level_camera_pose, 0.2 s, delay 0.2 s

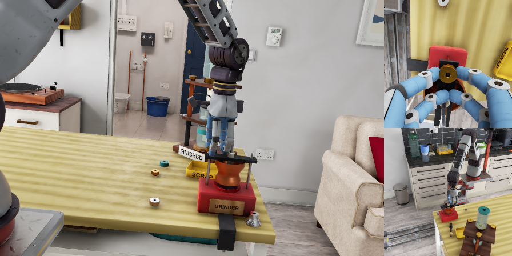R 96 289 873, 1 100 0, -12 0 99, 19, tips 18 -17 146, 18 18 146, -18 7 143, -18 -6 143. Base. Camera 454, 3 26 96, 100 -10 0
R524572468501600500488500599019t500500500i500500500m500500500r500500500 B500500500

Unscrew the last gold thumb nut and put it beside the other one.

R523564469501600500488500599004t500511496i500483494m500495498r500505498
